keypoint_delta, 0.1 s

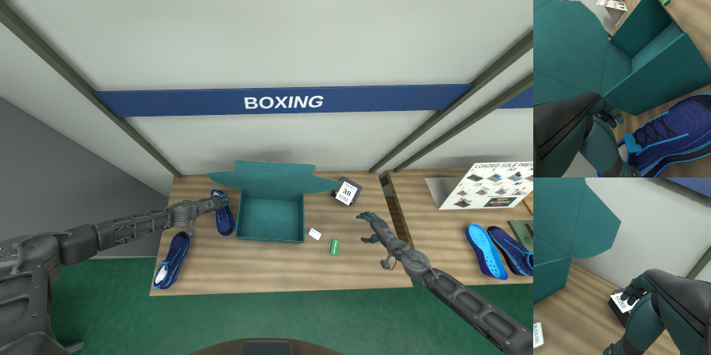R 409 786 114, -22 96 19, -6 -21 98, 76, tips 15 1 124, 21 92 125, 4 92 125, -12 93 121. L -241 849 234, -12 94 31, -93 1 -37, 76, tips 15 -1 124, 21 -92 125, 4 -92 125, -12 -93 122. Base. Head 0 66. Camera 977, 0 91 41, 100 0 0

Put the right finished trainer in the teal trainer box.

R500500500500501495499499504t500500501i500500500m500500500r500500500 L499533504512499505488499495t500491500i500510500m500509500r500509500 B500500500
